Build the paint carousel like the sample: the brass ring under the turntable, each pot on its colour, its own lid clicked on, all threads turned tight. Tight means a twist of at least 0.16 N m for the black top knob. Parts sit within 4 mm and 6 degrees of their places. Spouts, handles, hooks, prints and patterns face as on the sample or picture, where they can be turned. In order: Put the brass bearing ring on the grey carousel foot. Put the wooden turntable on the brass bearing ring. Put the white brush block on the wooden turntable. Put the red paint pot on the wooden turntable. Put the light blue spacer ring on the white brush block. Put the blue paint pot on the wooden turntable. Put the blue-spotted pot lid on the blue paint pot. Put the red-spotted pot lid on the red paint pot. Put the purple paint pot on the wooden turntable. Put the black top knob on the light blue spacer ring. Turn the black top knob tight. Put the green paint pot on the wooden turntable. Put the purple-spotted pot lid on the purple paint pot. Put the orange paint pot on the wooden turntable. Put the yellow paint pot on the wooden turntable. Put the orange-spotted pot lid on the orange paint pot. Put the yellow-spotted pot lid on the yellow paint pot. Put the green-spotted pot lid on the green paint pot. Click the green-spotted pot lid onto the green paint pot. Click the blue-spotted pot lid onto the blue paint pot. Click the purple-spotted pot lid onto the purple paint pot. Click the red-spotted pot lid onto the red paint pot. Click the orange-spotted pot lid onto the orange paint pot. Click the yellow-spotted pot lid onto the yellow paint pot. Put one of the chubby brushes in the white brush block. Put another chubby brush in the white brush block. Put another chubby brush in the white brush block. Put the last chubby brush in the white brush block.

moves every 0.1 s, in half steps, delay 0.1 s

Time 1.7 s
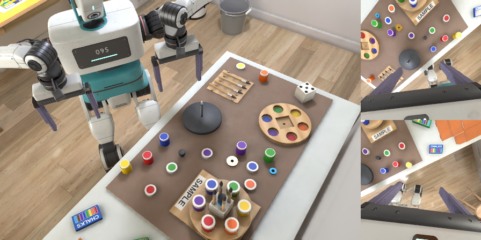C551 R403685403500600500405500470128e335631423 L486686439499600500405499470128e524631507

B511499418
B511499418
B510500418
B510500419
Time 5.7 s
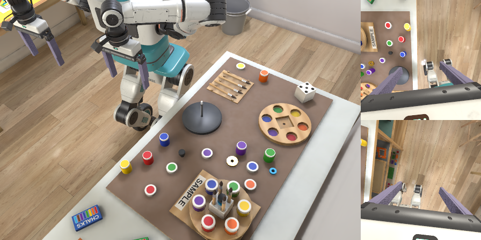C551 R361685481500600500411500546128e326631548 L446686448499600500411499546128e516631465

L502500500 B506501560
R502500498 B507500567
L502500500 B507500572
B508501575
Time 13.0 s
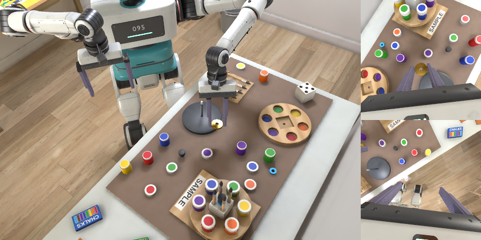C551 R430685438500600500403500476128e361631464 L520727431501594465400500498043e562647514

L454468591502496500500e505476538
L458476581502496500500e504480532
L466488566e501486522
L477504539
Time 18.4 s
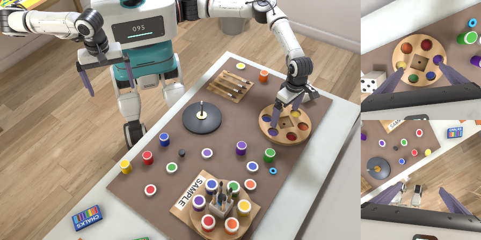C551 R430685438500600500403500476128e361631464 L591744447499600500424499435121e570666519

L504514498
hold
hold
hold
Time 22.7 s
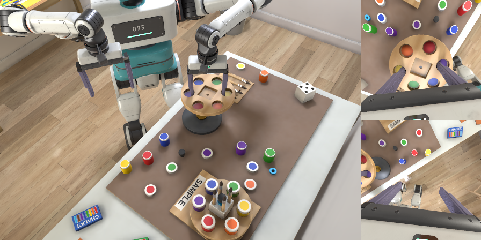C551 R430685438500600500403500476128e361631464 L511715456501600500400501505108e560647512

L488532501
L498518500500502500500
L500508500
hold
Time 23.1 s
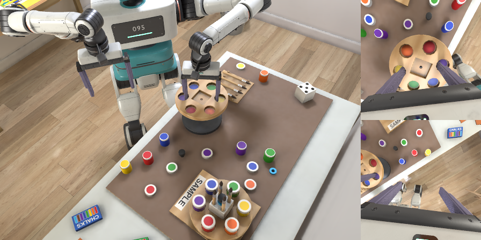C551 R430685438500600500403500476128e361631464 L507722456500600500401500511108e559649509

hold
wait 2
L502500502
L502506502498500502500
L500512502
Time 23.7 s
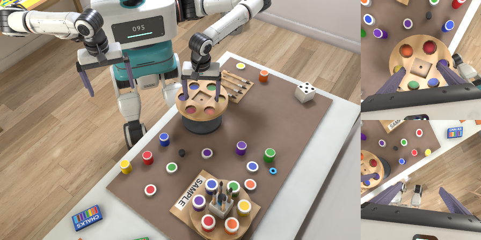C551 R430685438500600500403500476128e361631464 L508722456500600500401500511108e560649510

L500516502
L500520500
L500526500
L500542500
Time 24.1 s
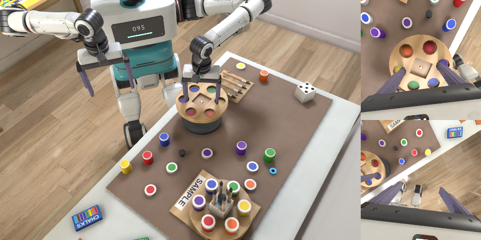C551 R430685438500600500403500476128e361631464 L508727457500600500401500511108e561651510

L500560498
L500566500e501522488
L500562500e499520488
L500546500e499516490
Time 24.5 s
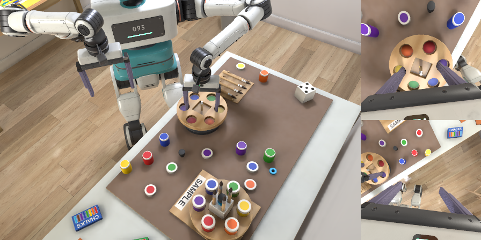C551 R430685438500600500403500476128e361631464 L508740457500600500401500511108e561655507

L500528500500502500510
L500510500
L500502500500500500500
hold
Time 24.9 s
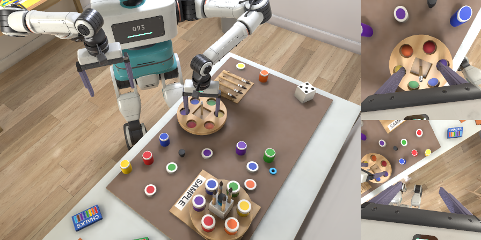C551 R430685438500600500403500476128e361631464 L508745457500600500401500512118e561658506

hold
hold
R505512492498498500460 L500482500500498500500
R513526483494496500460 L504464504500496500500
R522546469492494497460 L523462518500484500500
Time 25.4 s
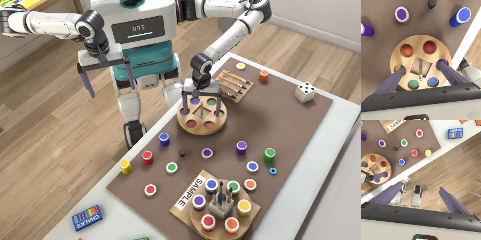C551 R431687436500600499403500475128e361632464 L508743457500600500401500511118e561658506

R531564460488492495500 L546472537500470500500
R537576452486490495460 L557480546500464500500
R537578450484490495465e519522479 L561488548502462500500
R538578448484490495500 L561492546502462500500
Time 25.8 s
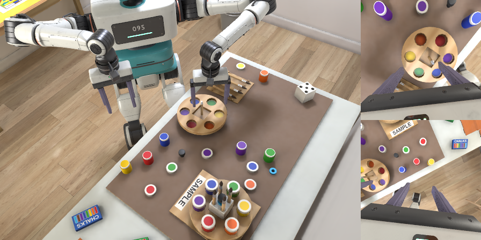C551 R439704426504599489405500468055e365638458 L519737466499600499401499485118e569658521

R540578449484488495500 L561494544502462500500e529514574
R540580449484488493500 L563496544502462500500e525518576
R540580449484490493500 L563496542500462498460
R537578450484490493500 L564496538500462498460
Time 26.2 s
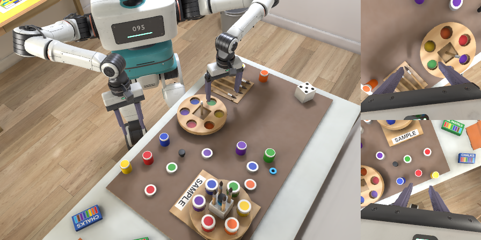C551 R446719416508598480408500461055e369643454 L531736474499600500408499460118e574661534

R535576454486490493500 L564498536502462500460
R528566464488492493500 L566498534502462500500
R522554473490494495500 L566498530502464498464
R511538485492496495500 L566496527500464498500
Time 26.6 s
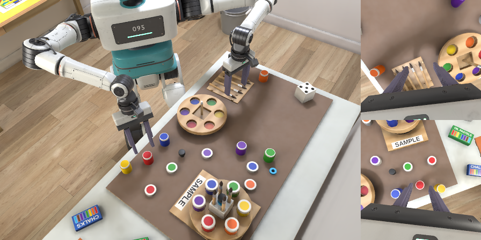C551 R453735407514595472411500455055e374652449 L546735482499600500424499436073e577669549

R505526492 L569496523500462498500
R500512498 L569496521500462500500
L569498517500462500500
L569498515502462498500
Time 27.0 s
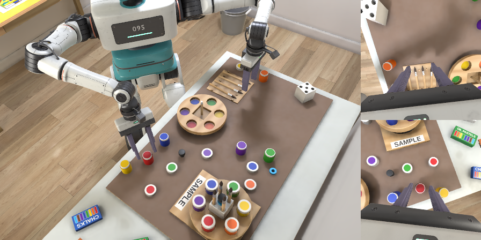C551 R455740406516594470411500454055e375655448 L561734487499600499445499416070e577676559

L571496511502462498500
R500500500 L572496507500462498500
L572498503500462498500
L572498499500464498500
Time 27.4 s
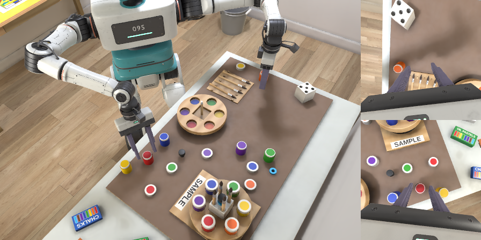C551 R455740406516594470411500454055e375655448 L577734489499600500472499404070e577678563

L574496497500464500500
L575496495500462500500
L575498493500462498500
L575498489500462498500
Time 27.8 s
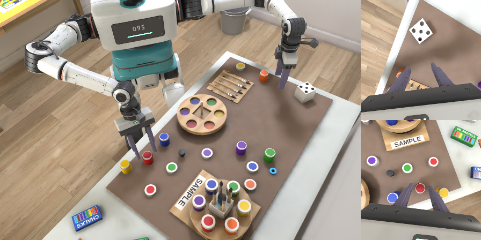C551 R455740406516594470411500454055e375655448 L593733488499600500500500400070e577677561

Re500500500 L575500487500462498500e502474468
L577502487500462498500
L575500487500464498500
L565506488500468498500
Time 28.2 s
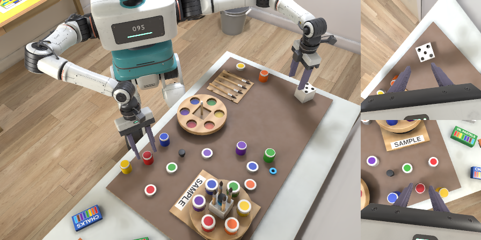C551 R454740406516594470411500454055e375655448 L610733486499600500529501404070e577672554

L555510488498474498500
L535516492498482498500
L516518495500492498500
L506512498500496498500
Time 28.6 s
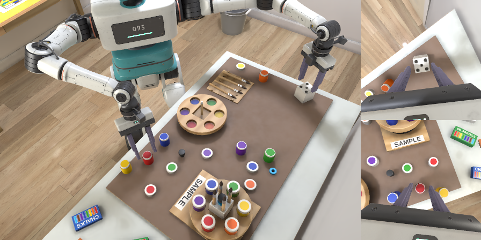C551 R455740406516594470411500454055e375655448 L620736484499600500545500411070e577669545

hold
L500502500500500500500
L500500500
hold
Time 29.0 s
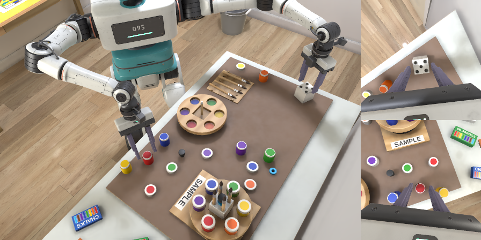C551 R455740406516594470411500454055e375655448 L620737483500600500546500411070e577669545

hold
L498512500500502500500
L498528498
L498540498
L498542500
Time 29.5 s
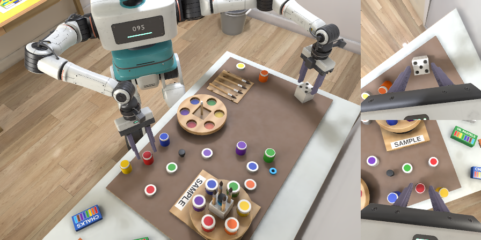C551 R454740406516594470411500454055e375655448 L620740483500600500545500411070e577670545

L500534500
L500520500
L500508500
hold
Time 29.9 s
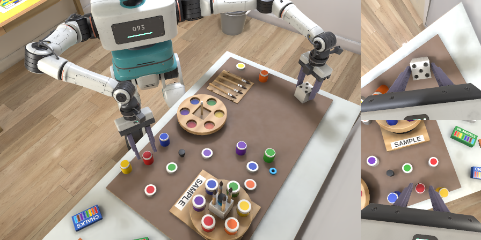C551 R455740406516594470411500454055e375655448 L620747483500600500545500411070e577672544

hold
L500500500500500500460
L500500500500500500460
L500500500500500500460
L500500500500500500460
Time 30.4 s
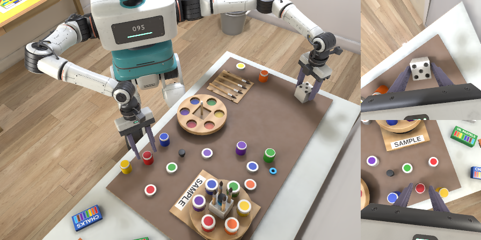C551 R454740406516594470411500454055e375655448 L620747483500600500545500411062e577672544

L500500500500500500490
L500500500500500500490
L500498500500500500490
L498484498500502500500
L490468497500504500500
L462460491500512500500
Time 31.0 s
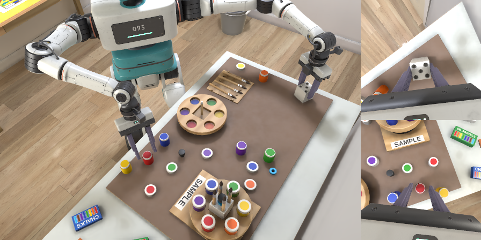C551 R455740406516594470411500454055e375655448 L620746483500600500545500411055e577672544

L433458483500520500500
L415460480500526500500
L407466478500526500500
L403472477500526502500
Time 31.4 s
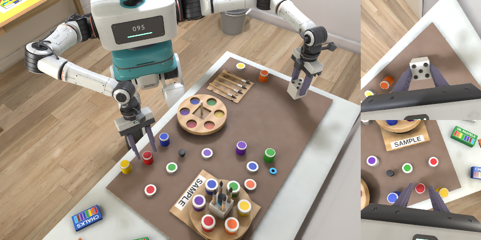C551 R454740406516594470411500454055e375655448 L607737480500600500532500405055e577671549

L403474477500528502500
L403474477500528502500
L401474477502528502500
L401476475502528502500e497480480
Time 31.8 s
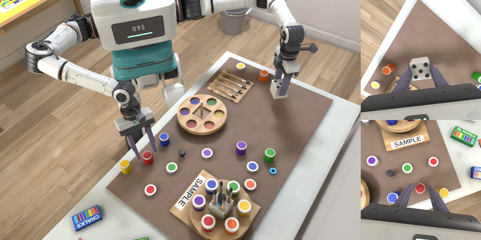C551 R455740406516594470411500454055e375655448 L586731475501600500512499401055e577671550

Re504494502 L403476477500526500500e496474474
L403474477500526502500e494474468
L403474477500528502500e493472461
L403476477500528502500
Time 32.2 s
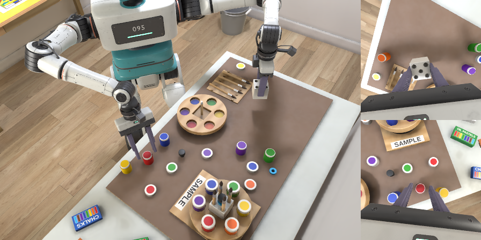C551 R455739406516594470411500454055e375654448 L564726470501600500491500400055e576666544

L403476477500526502500
L403476477500526502500
L403474475500528500500e478464444
L403474475500528500500e472460442
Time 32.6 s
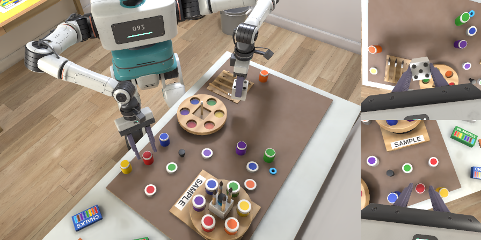C551 R455740406516594470411500454055e375654448 L543721465500600500471500404055e574659533

L403476477500526502500e468464442
L405478478500526502500e466468442
L407482478500526502500e462472439
L419490481500522502500e463478447
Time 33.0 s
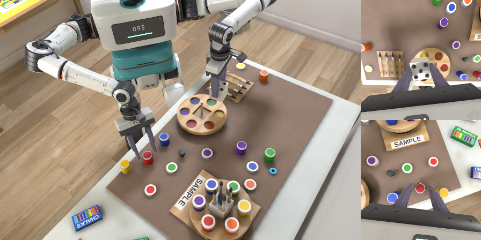C551 R455740406516594470411500454055e375654448 L521715460500600500452500412055e566651520

L437500484500518500500
L464510492500512500500
L486518497
L498514500
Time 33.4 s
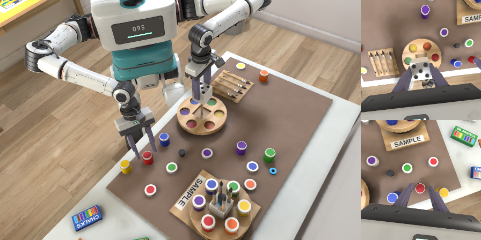C551 R454740406516594470411500454055e375654448 L507715457501600501440501420055e559648511

hold
hold
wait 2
L500504498
L500508496498500502500
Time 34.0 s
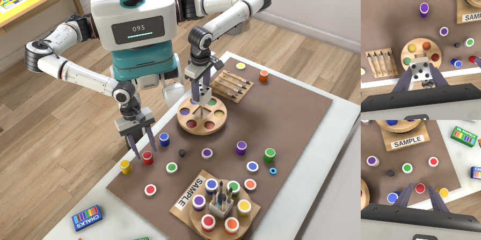C551 R455740406516594470411500454055e375654448 L507717457500600500440500420055e560649510

L500514498
L502518500
L500522500
L500526500
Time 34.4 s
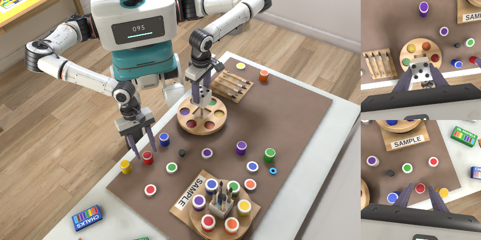C551 R455740406516594470411500454055e375654448 L507720457499600499440499420055e561650510

L500538500
L500550500
L500552500
R500504500 L500548500e499510492
